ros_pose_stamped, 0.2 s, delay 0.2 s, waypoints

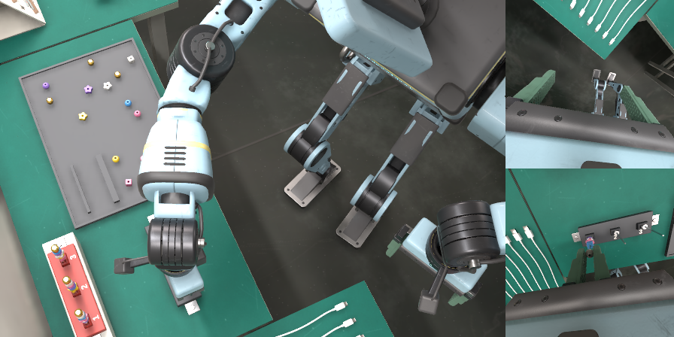R 658 -32 912, 0 0 -100, -42 -91 0, 13. L 426 284 1056, 0 0 -100, 0 -100 0, 110. Base. Camera 833 216 2099, -32 -22 -92, -64 76 4
right_pose: {position: {x: 0.6576, y: -0.0321, z: 0.9124}, orientation: {x: -0.977, y: 0.215, z: -0.002, w: 0.000}}
right_gripper: {position: 0.0132}
left_pose: {position: {x: 0.4261, y: 0.2841, z: 1.0558}, orientation: {x: -1.000, y: 0.000, z: 0.000, w: 0.000}}
left_gripper: {position: 0.1100}
base: {forward: 0.0000, left: 0.0000, turn_left: 0.000}

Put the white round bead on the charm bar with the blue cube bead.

right_pose: {position: {x: 0.6566, y: -0.0312, z: 0.9023}, orientation: {x: -0.978, y: 0.210, z: -0.004, w: 0.003}}
right_gripper: {position: 0.0109}
left_pose: {position: {x: 0.4261, y: 0.2840, z: 1.0558}, orientation: {x: -1.000, y: 0.000, z: 0.000, w: 0.000}}
base: {forward: 0.0000, left: -0.0001, turn_left: 0.000}
